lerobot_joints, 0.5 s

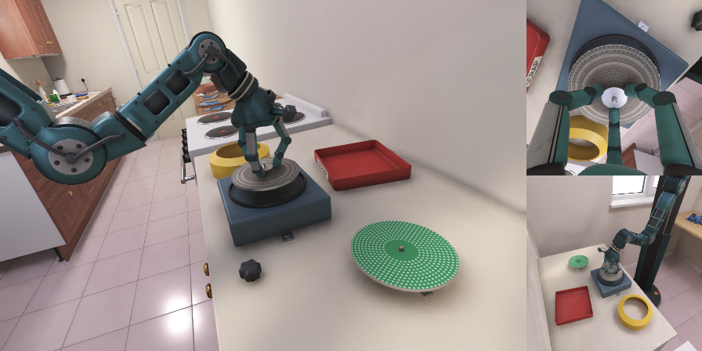R joints 28 24 95 -11 -80 -165, 497 -245 1014, 0 0 -100, -71 71 0, 36, tips 0 -27 153, 23 13 153, -22 13 153. Torso joints 813. Base. Camera 39 -554 1263, 74 51 -45, 50 -85 -15
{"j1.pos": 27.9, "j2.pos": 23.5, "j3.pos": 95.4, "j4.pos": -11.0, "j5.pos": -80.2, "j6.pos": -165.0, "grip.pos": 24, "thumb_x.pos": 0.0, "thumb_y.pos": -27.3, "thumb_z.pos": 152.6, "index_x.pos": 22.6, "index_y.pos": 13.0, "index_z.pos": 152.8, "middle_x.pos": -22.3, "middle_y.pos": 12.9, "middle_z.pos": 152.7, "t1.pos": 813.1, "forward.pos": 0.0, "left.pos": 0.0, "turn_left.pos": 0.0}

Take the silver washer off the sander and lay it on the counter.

{"j1.pos": 28.0, "j2.pos": 24.3, "j3.pos": 97.0, "j4.pos": -10.9, "j5.pos": -82.6, "j6.pos": -165.5, "grip.pos": 13, "thumb_x.pos": 0.0, "thumb_y.pos": -17.6, "thumb_z.pos": 149.6, "index_x.pos": 10.8, "index_y.pos": 6.2, "index_z.pos": 148.0, "middle_x.pos": -13.2, "middle_y.pos": 7.8, "middle_z.pos": 148.6, "t1.pos": 813.2, "forward.pos": -0.2, "left.pos": 0.0, "turn_left.pos": 0.0}
